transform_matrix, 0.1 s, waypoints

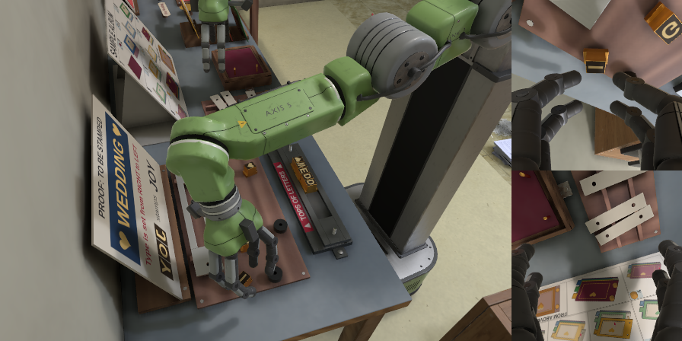R 460 -256 149, -1 0 -100, 42 91 0, 126, tips 18 -74 147, 18 74 147, -18 74 147, -18 -74 147. L 602 301 53, -17 32 -93, -88 -47 0, 32, tips 18 24 147, 18 -24 147, -18 -24 146, -18 24 147. Base. Camera 727 585 633, -28 -63 -72, -92 40 1
right matrix: -0.907 0.422 -0.007 0.460 0.422 0.907 -0.001 -0.256 0.006 -0.004 -1.000 0.149; gripper: 0.126; thumb: 0.018 -0.074 0.147; index: 0.018 0.074 0.147; middle: -0.018 0.074 0.147; ring: -0.018 -0.074 0.147
left matrix: 0.443 -0.880 -0.172 0.602 -0.822 -0.475 0.315 0.301 -0.359 0.001 -0.933 0.053; gripper: 0.032; thumb: 0.018 0.024 0.147; index: 0.018 -0.024 0.147; middle: -0.018 -0.024 0.146; ring: -0.018 0.024 0.147
base: 0.000 0.000 0.000

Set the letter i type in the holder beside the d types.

right matrix: -0.911 0.412 -0.004 0.460 0.412 0.911 -0.001 -0.257 0.004 -0.002 -1.000 0.149
left matrix: 0.438 -0.883 -0.168 0.606 -0.823 -0.469 0.319 0.301 -0.361 -0.001 -0.933 0.032; gripper: 0.033; thumb: 0.018 0.025 0.147; middle: -0.018 -0.023 0.147; ring: -0.018 0.023 0.147
